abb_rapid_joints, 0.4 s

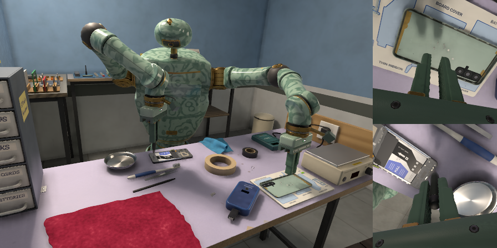R joints 146 13 -129 96 -75 74 154, 551 -73 99, 1 -1 -100, 91 -40 1, 11. L joints 126 40 -122 62 -97 88 23, 684 370 53, 7 2 -100, 53 -85 2, 12. Torso joints 139. Base. Camera 1282 -34 419, -94 9 -34, 8 100 5
T_ROB_R: MoveAbsJ [145.9,13.0,-129.1,95.6,-74.6,74.2,154.2], vmax, fine, tool0;
T_ROB_R: g_MoveTo 11.1;
T_ROB_L: MoveAbsJ [125.7,39.7,-121.5,62.3,-97.0,88.4,23.3], vmax, fine, tool0;
T_ROB_L: g_MoveTo 12.2;
Set_torso [139.2];
Set_base [0.0,0.0,0.0];

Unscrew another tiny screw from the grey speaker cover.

T_ROB_R: MoveAbsJ [145.7,13.0,-129.1,95.7,-74.7,73.9,154.5], vmax, fine, tool0;
T_ROB_R: g_MoveTo 0.0;
Set_base [0.0,-0.1,0.0];
